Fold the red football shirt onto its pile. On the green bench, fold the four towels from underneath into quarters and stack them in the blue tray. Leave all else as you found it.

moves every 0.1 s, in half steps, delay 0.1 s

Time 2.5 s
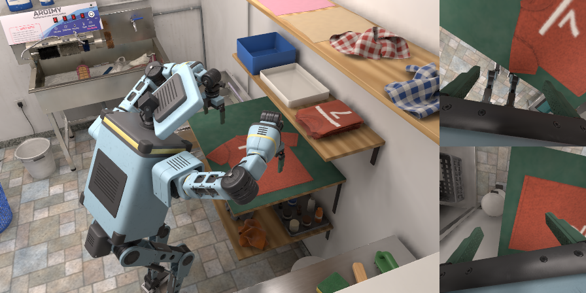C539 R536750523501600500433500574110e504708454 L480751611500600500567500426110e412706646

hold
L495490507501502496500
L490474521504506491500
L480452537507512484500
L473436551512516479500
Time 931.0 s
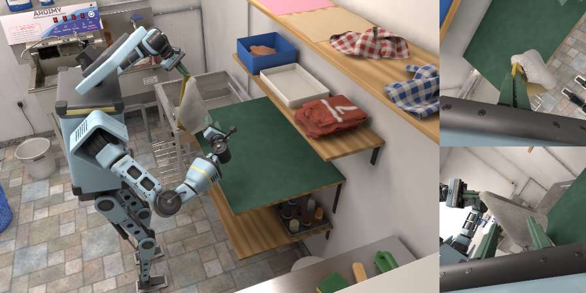C539 R477738587479494598570569519049e436755479 L451706639555583501435544439003e391694700

R523496491495504522500 L525476509503504497500
R523494491493504522500 L525476509503506497500
R523494491493504522500 L525476509503506497500
R521494493493502522500 L525476509503506497500
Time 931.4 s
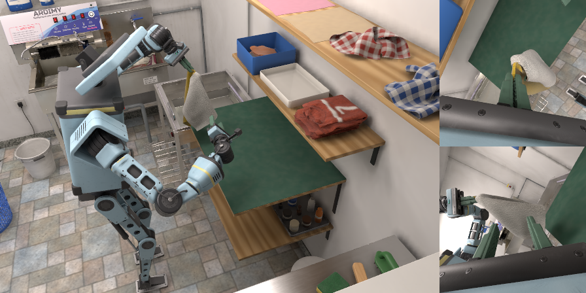C539 R482737585483495598558580514049e438751478 L457701641557582501433547442003e392692699

R521496493495502522500 L525476509503506497500
R523494491494504520500 L525474509503506497500
R523496491493504522500 L525476509
R523492491493504522500 L525476509503504497500
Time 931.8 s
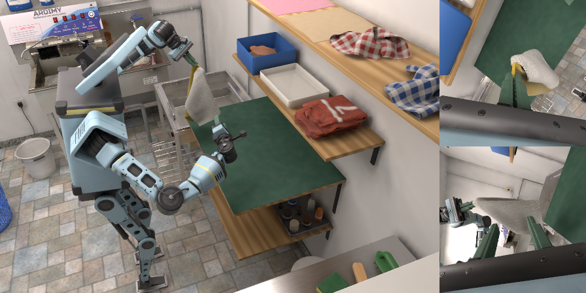C539 R487736584486498599544589508049e440748477 L462696643558582501431549446003e394690697

R521496493493504522500 L525476509503506497500
R523496493494504520500 L525476509503506497500
R521496491494504520500 L525476509503506497500
R517496492494502518500 L520480506
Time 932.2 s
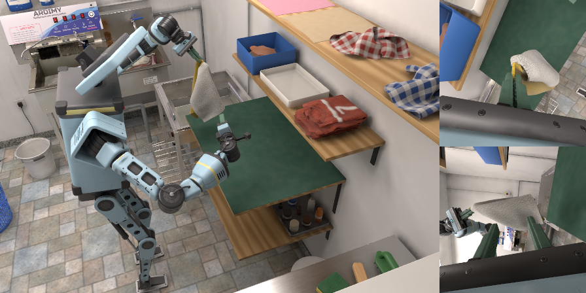C539 R492734582489501599529596503049e441744476 L468690645559581500430551450003e395688695

R513496495497502513500 L513486503502504500500
L507492503
hold
R500500500498500500500
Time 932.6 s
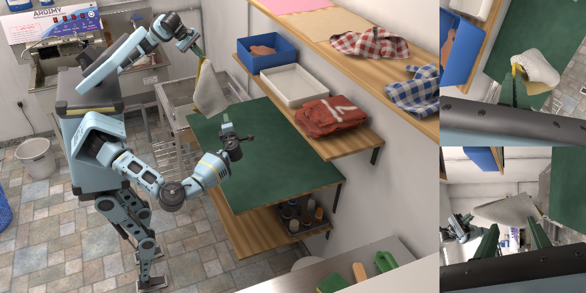C539 R494734581490502599520598500049e442742476 L471687646559581500429552452003e396686694

hold
hold
hold
hold
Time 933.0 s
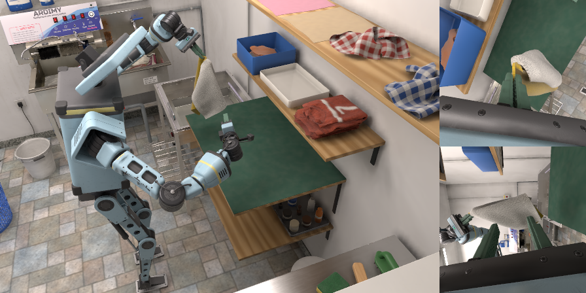C539 R494734581490503599520598499049e443742476 L471687646559580500429552452003e396686694

hold
hold
hold
hold
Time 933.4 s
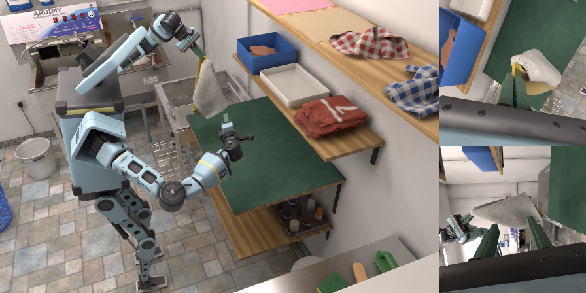C539 R494734581490503599520598499049e443742476 L471687646559580500429552452003e396686694

hold
hold
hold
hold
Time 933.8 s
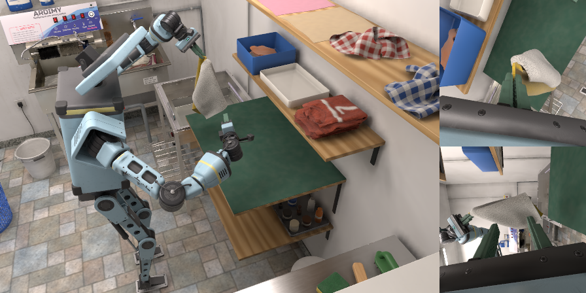C539 R494734581490503599520598499049e443742476 L471687646559580500429552452003e396686694

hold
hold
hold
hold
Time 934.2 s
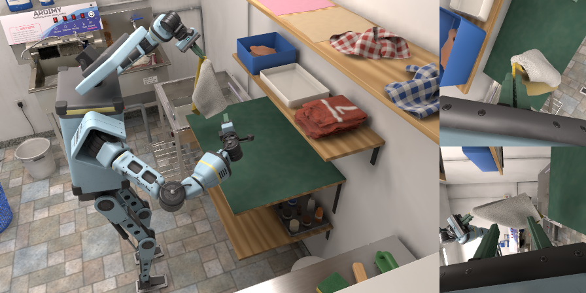C539 R494734581490503599520598499049e443742476 L471687646559580500429552452003e396686694

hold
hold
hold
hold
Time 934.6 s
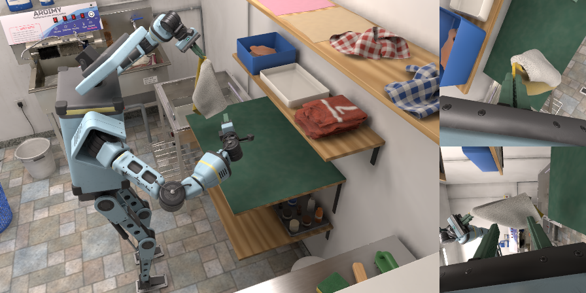C539 R494734581490503599520598499049e443742476 L471687646559580500429552452003e396686694

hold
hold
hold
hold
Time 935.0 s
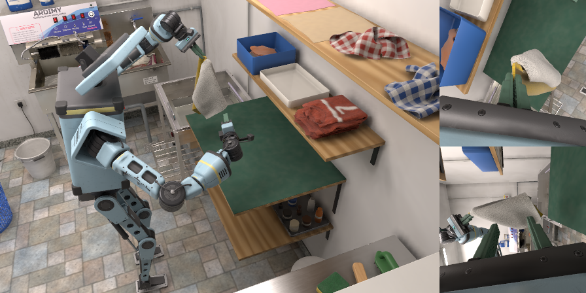C539 R494734581490503599520598499049e443742476 L471687646559580500429552452003e396686694

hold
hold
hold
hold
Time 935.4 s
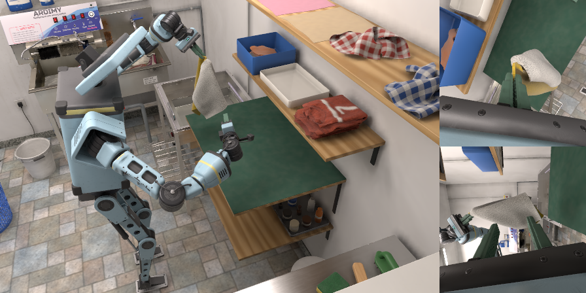C539 R494734581490503599520598499049e443742476 L471687646559580500429552452003e396686694

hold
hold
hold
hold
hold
